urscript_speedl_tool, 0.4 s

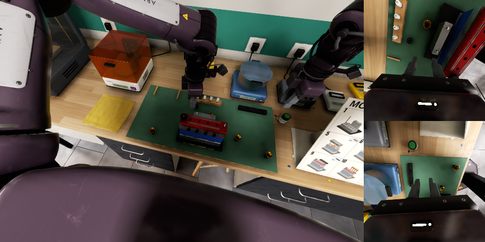R 373 413 328, 0 100 0, -12 0 -99, 24. L 43 461 370, -1 100 0, 0 0 -100, 38. Base. Camera 1359, 0 86 51, 100 0 0

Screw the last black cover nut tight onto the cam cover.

speedl(in_tool([0.001, 0.000, 0.000, 0.00, 0.00, 0.00]), a=5) # right
rq_move(200) # right
speedl(in_tool([0.049, -0.100, 0.137, 0.00, 0.01, -1.59]), a=5) # left
rq_move(166) # left
set_base([0.000, 0.000, 0.000])
